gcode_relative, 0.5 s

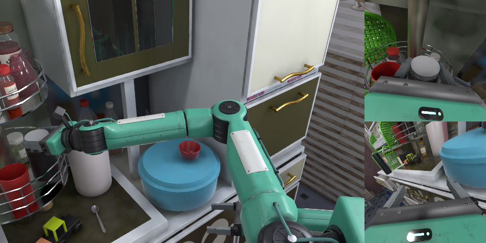R 412 365 75, 7 98 -16, 98 -10 -16, 106. L 415 898 347, 22 95 -22, 97 -23 1, 67. Camera -328 385 898, 84 9 -53, 11 -99 0

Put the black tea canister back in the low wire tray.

T1 G91 G1 X-0.5 Y0.2 Z0.1
T2 G91 G1 X-1.6 Y-0.7 Z-31.6 A0.0 B0.0 C0.0 S57.3
